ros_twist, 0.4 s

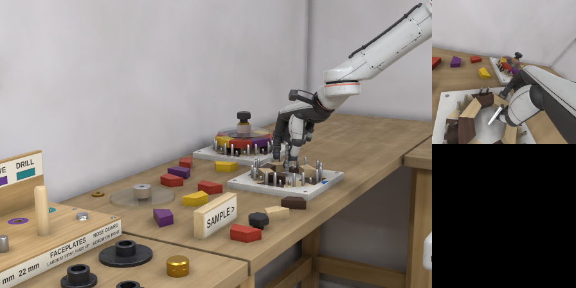R 613 15 57, 26 7 -96, 77 -62 16, 24, tips 20 36 177, 21 101 178, 9 62 99, -14 58 86, -31 56 79. Base. Camera -172 1608 503, 52 -83 -22, -85 -53 -1

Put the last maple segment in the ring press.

twist: {linear: {x: -0.015, y: -0.012, z: 0.148}, angular: {x: 0.04, y: 0.02, z: 0.00}}
gripper: {position: 0.026}
thumb: {thumb_x: 0.002, thumb_y: -0.002, thumb_z: 0.000}
index: {index_x: 0.002, index_y: -0.021, index_z: -0.002}
middle: {middle_x: 0.000, middle_y: -0.001, middle_z: 0.007}
ring: {ring_x: 0.000, ring_y: 0.001, ring_z: 0.004}
little: {little_x: 0.000, little_y: -0.002, little_z: 0.005}
cmd_vel: {linear: {x: 0.000, y: 0.000}, angular: {z: 0.000}}
